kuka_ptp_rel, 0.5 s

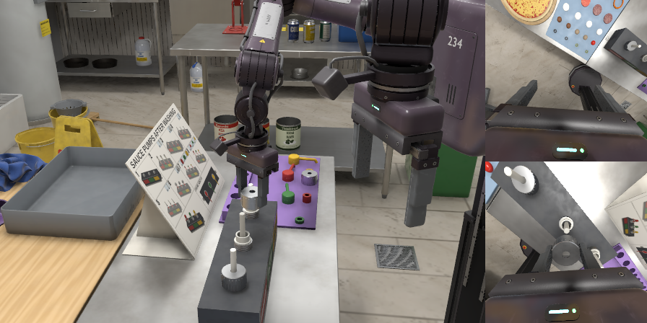R joints 106 31 -119 103 -67 8 -47, 470 -135 1031, 0 0 -100, 45 -89 0, 50. L joints -18 140 27 99 -81 46 123, 457 345 1296, 0 0 -100, 0 -100 0, 110. Torso joints 857. Base. Camera 774 817 1601, -26 -86 -44, -96 29 -2

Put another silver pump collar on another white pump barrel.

R: PTP_REL {A1 -1.99, A2 -3.53, A3 -0.27, A4 -6.36, A5 0.90, A6 0.96, A7 -2.28}
R: GRIP(41.9)
L: PTP_REL {A1 -0.10, A2 0.04, A3 -0.01, A4 -0.10, A5 0.04, A6 0.01, A7 -0.04}
